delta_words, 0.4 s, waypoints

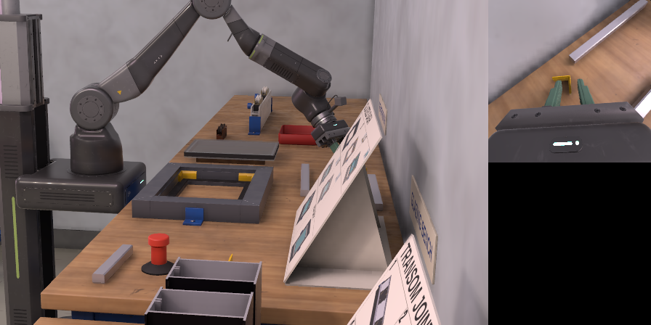R 293 458 1954, 50 73 -46, -68 0 -73, 30. Base. Camera 495, 0 23 97, 100 -1 0

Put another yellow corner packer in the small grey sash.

R right 3 down 17 near 3 tipaway 0 close 30
